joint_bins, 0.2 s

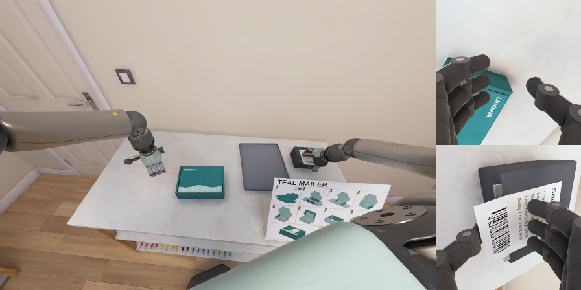R joints 20 84 -58 79 -23 -8 107, 466 -695 886, 44 -21 -87, 79 -38 49, 41, tips 0 -30 145, 23 29 147, 0 29 147, -23 28 147. L joints 101 11 -127 81 -54 4 -15, 633 86 992, 21 2 -98, 97 6 21, 39, tips 0 29 145, 23 -28 146, 0 -28 146, -23 -28 147. Torso joints 872. Base. Head -20 47. Camera 130 -30 1598, 64 -23 -73, -34 -94 0

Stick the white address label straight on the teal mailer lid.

127 130 128 131 129 127 129 69 128 129 128 128 127 128 128 127 128 128 127 128 128 128 128 128 128 128 128 80 128 128 128 128 128 128 128 128 128 128 128 128 128 128 128 128 128 128
